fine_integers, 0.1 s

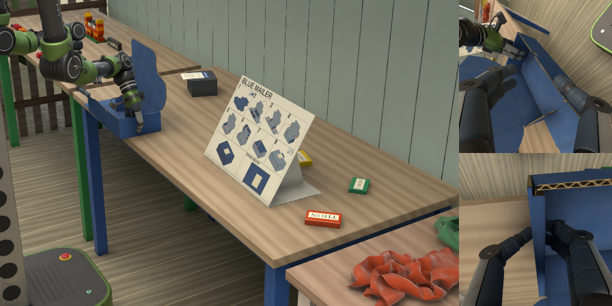R 413 -56 32, 14 5 -99, -2 100 5, 3, tips 0 -9 144, 12 12 146, -12 11 146. L 334 172 133, 14 -83 -54, -38 46 -80, 54, tips 0 36 146, 12 -35 146, -12 -35 147. Base. Camera -486 -2206 995, 47 78 -42, 86 -51 0
41315,-5619,3207,-262,30009,807,330,0,-902,14417,1151,1165,14614,-1151,1111,14632,33432,17216,13279,6377,-26271,14729,5405,0,3620,14567,1151,-3464,14635,-1152,-3526,14660,0,0,0

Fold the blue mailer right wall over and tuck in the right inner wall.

40644,-8506,3225,-317,30004,776,0,0,1264,13209,1152,-636,13715,-1152,-719,13759,31019,18814,12968,2797,-26879,14399,5507,0,3687,14586,1152,-3517,14640,-1152,-3576,14663,0,-1,-2
